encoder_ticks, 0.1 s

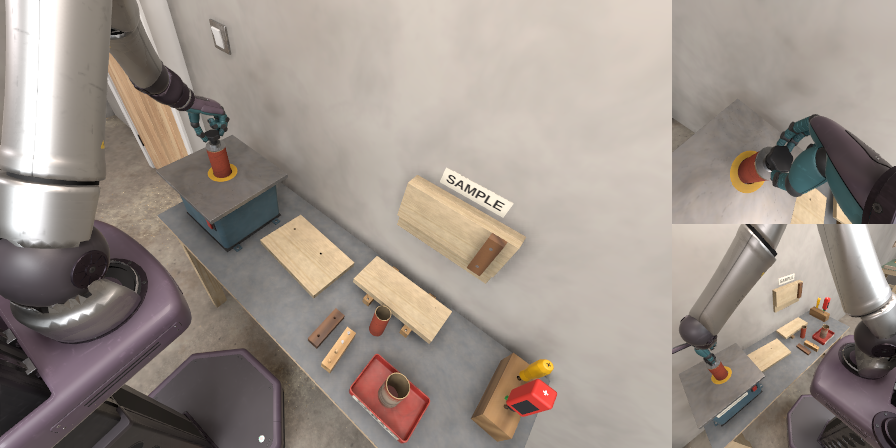R joints -24 40 26 99 102 -40 -77, 503 326 347, 0 0 -100, 100 -1 0, 33, tips 14 23 124, 24 70 125, 6 71 125, -10 40 63, -21 39 57. Torso joints 835. Base. Camera 96 -393 876, 54 35 -76, 61 -79 7
1778,2503,2345,3178,3214,1590,1168,33,14,23,124,24,70,125,6,71,125,-10,40,63,-21,39,57,835,0,0,2048

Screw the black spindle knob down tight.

1675,2578,2308,3021,3392,1298,1382,18,17,40,121,23,62,123,6,62,122,-10,40,61,-20,39,55,834,0,0,2048
